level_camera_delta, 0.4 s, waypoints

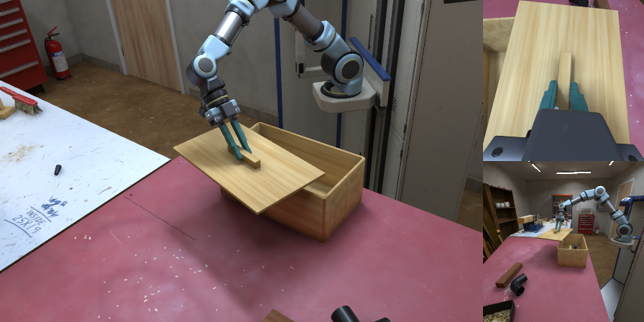R -51 662 990, 39 78 -50, -79 0 -61, 20. Camera 896, -5 57 82, 100 8 0

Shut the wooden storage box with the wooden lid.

R581506558500480499480
